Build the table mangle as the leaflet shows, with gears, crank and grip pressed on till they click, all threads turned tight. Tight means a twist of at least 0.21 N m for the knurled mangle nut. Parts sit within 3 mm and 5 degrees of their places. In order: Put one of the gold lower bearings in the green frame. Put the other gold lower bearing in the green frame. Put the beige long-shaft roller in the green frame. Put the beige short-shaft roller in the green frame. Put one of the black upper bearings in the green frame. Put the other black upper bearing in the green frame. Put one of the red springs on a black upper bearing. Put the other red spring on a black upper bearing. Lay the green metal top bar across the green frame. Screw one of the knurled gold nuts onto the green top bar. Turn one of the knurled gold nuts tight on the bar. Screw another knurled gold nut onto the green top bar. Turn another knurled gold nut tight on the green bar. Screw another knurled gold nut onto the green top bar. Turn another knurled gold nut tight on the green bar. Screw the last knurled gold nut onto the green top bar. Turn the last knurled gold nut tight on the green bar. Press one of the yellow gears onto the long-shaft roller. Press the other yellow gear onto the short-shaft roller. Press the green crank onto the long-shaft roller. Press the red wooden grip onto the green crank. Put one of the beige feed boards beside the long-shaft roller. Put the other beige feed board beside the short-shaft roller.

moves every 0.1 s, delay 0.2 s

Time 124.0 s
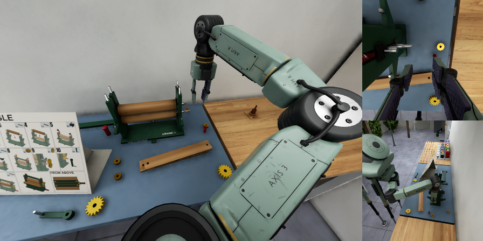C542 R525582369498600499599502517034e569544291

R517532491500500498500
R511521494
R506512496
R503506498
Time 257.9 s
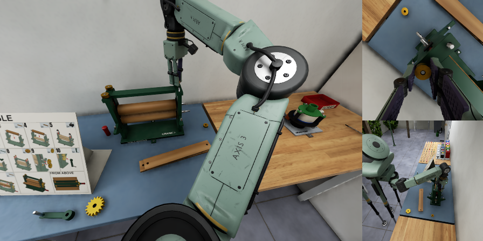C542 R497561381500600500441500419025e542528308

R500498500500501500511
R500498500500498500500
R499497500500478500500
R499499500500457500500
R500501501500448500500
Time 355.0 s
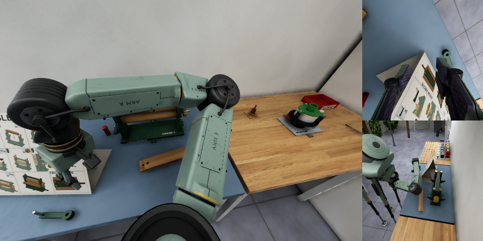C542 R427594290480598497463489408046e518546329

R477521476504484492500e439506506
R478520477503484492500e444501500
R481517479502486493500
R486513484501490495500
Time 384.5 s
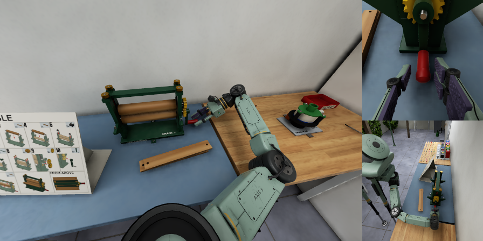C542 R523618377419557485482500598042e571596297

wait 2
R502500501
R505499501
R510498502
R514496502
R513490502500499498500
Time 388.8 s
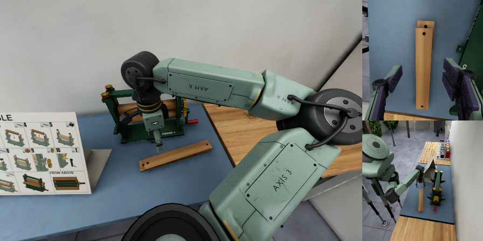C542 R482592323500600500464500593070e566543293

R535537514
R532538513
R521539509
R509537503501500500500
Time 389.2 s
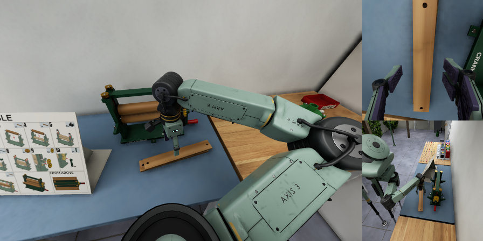C542 R497608328500600499464501593070e576556286

R503529501
R501517500501500500460
R500508500500501500460
R500502500500502500460
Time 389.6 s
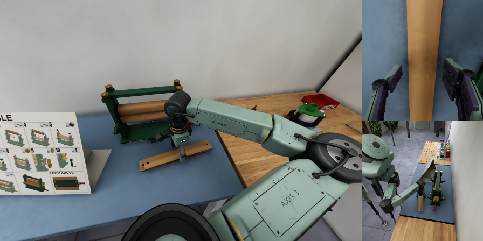C542 R499620329500600500464500593069e578562285

R500500500500502500460
R500499500500501500460
R500500500500500500490
R500500500500500500490
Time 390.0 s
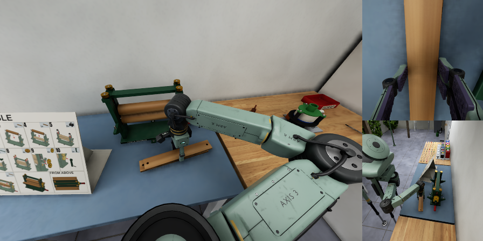C542 R499621329500600500466500594050e578562285

R500500500500500500490
hold
hold
hold
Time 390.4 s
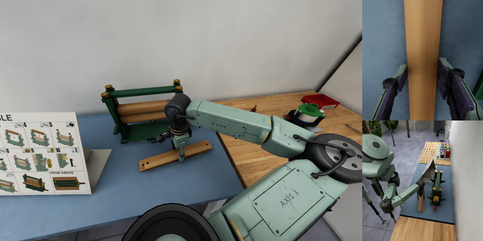C542 R499621329500600500466500594049e578562285

R500497500
R499494500
R498488500
R496481501500501500500
R490470501500502499500
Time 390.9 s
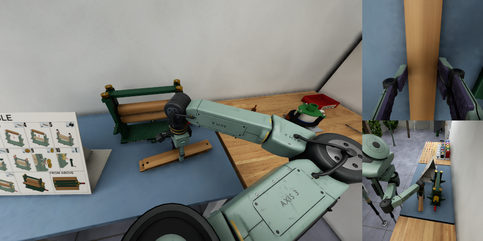C542 R499619329500600500466500594049e578561285

R484461502500503499500
R478455502500504499500
R475453503500505499500
R472455505500506500500
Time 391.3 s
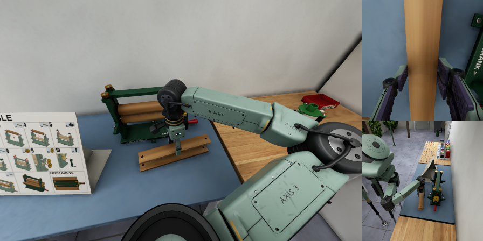C542 R494605330501600500470500595049e572551290

R469462509500505501500
R464474514500505501500e470485528
R462487517500505501500e469498535
R470496515500503501500
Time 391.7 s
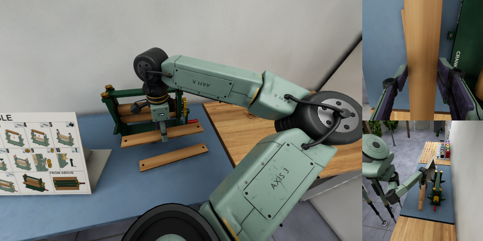C542 R481587333501600500478500597049e560540300

R480499510501502501500
R491500505
hold
R500500500
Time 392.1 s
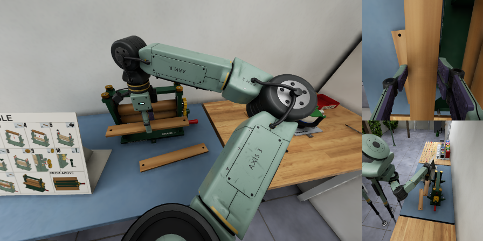C542 R469585339500600500482500598049e552540308

hold
R500500501
R499501508
R497503517
R496505522
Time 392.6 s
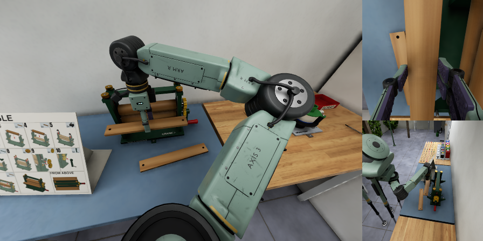C542 R469585339500600500482500598049e552540308

R496505522500500500500
R498506513
R499508505
R500509500
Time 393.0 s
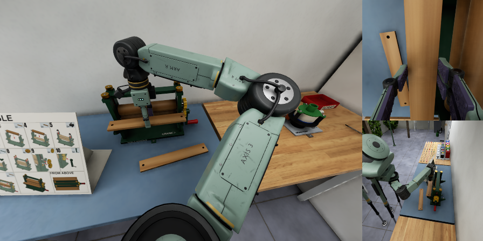C542 R467587348500600499482501598049e549542312

R500509499
R501508500
R500507500
R500505500
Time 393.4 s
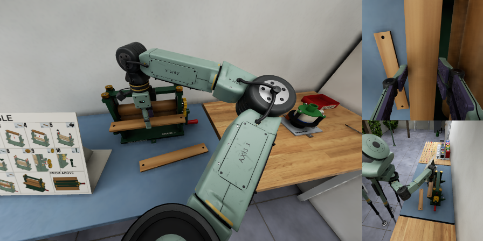C542 R467591349500600500482500598049e549544313

hold
hold
R500502500500500500510
R500502500500500500508
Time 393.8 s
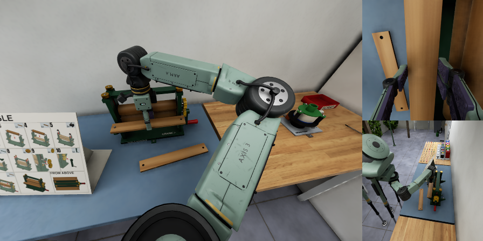C542 R467593349500600500482500598049e549544313

hold
hold
hold
hold
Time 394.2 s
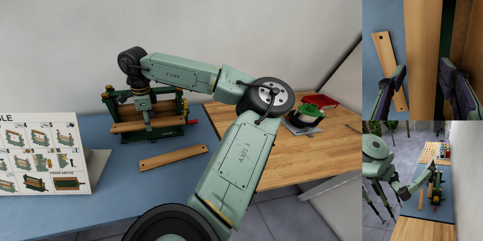C542 R467593349500600500482500598057e549545313

R500497499
R500493498
R501487497
R501484495
R503484489500499500500
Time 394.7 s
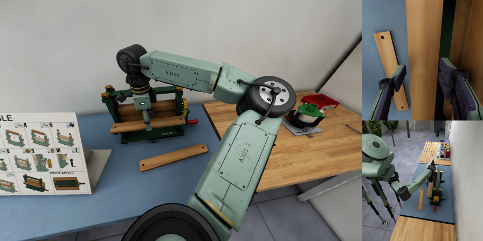C542 R468590348500600500482500598057e549543312

R505487480500497500513
R508492467500495500500
R510498456499493500500
R510506455499492500500
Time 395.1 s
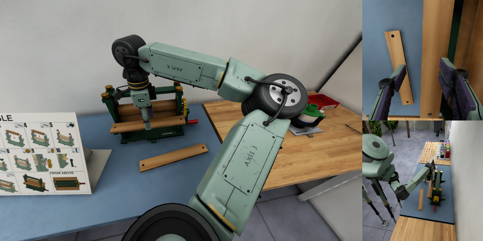C542 R470584338500600501478499598061e553541308

R510513458499492500500
R507515470499494500500
R504514483
R501509493499499500500
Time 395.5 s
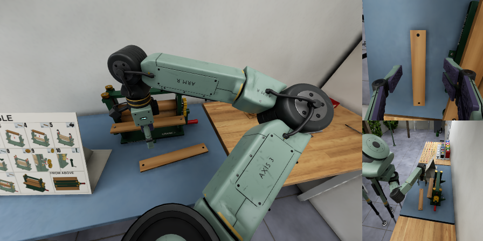C542 R473589321500600501467499595070e560544302

R500503498
hold
hold
R508508503500499500500
R517517507500498500500
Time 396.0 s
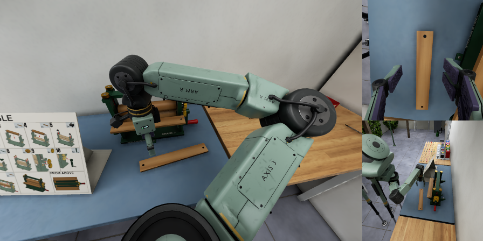C542 R474591320500600500467500594070e561545302

R528527511
R535534514
R535536515500501499500
R531538513
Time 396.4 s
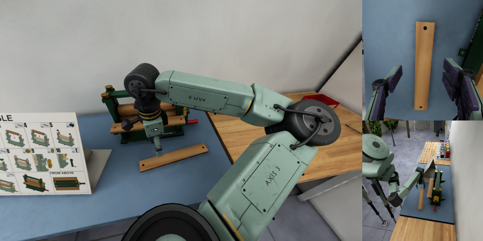C542 R483600323499600500465500594070e570556296

R520539508501501500500
R509538504501501500500
R503528501
R501517500500500499460
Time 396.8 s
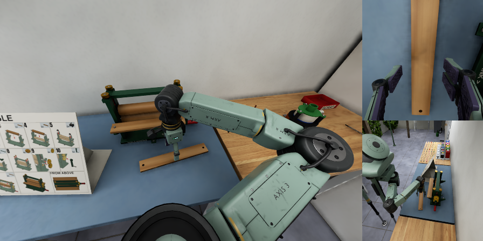C542 R494617328499600500466500594070e576567290

R500507500500501500460
R499502500501502500460
R500500500501502500460
R500500500500501500460
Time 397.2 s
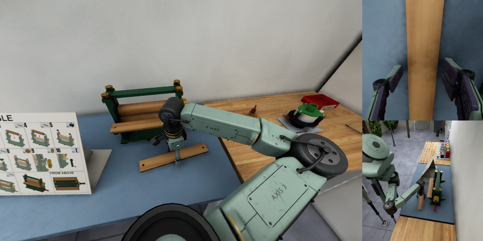C542 R495624328500600500467500595063e577569290

R500500500500500500460
R500500500500500500490
R500500500500500500490
R500500500500500500490
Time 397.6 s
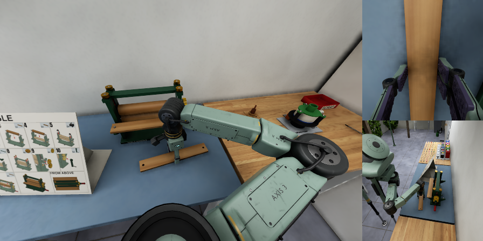C542 R495624328500600500469500595050e577569290

hold
hold
R500498500
R500494500
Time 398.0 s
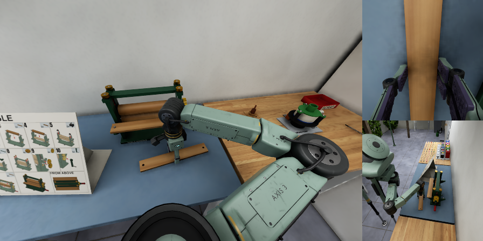C542 R495624328500600500469500595049e577569290

R500487500
R499479501501500500500
R498468502504500500500
R496457502506500501500
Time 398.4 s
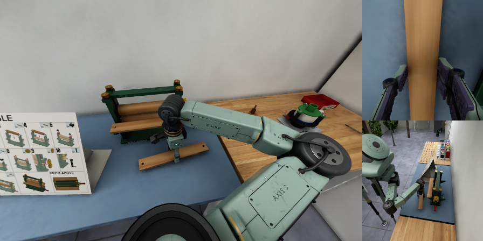C542 R494618328500600501469499595049e576566290

R495450502507501502500
R494446503508501502500
R494446504507501501500
R494445504507502501500
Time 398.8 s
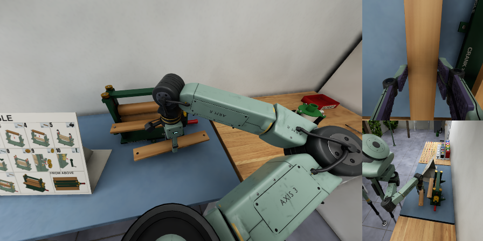C542 R492597329498599512470488594049e575556288

R493445503507502502500
R494446503506501501500
R494445504506501501500
R493447506505501501500
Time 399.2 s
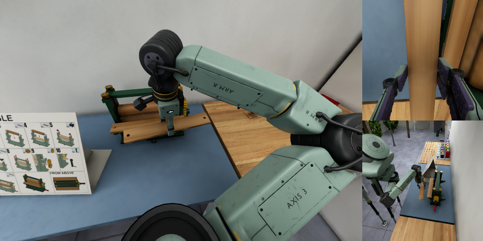C542 R490573331496597522472478593049e571545287

R490455514504501501500
R487465524503502501500e480477508
R483476536503502501500e476480514
R480484545
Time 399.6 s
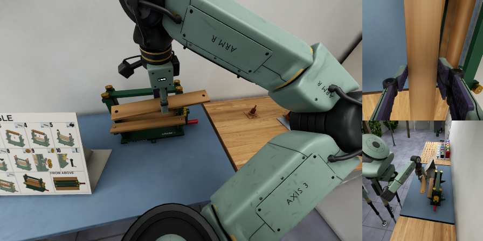C542 R486553337495596528474472593049e564534289

R479488549502501501500
R479490550501502501500e468500535
R479494550500502500500e465505538
R480499551499501500500
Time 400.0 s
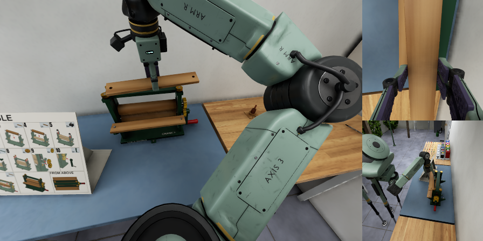C542 R477546357495596529477471593049e550529302

R481502553498501500500
R483505553497502500500
R484508551496502499500
R484511547496501499500
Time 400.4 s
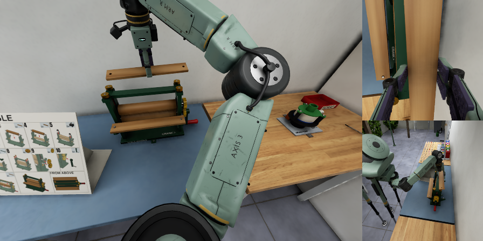C542 R469546380496597524479476595049e532530315

R486522535495501499500
R489535523494502499500
R492547511494502499500
R493553502493501499500
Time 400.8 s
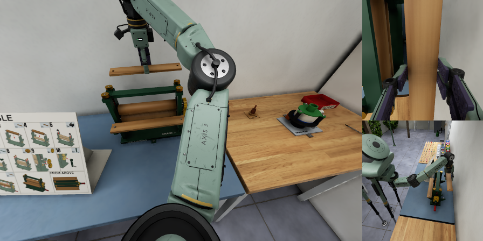C542 R463556396497599515481485597049e516535324

R494553498492501499500
R494551498492501499500e500521510
R495538499494500499500
R497521499496500499500
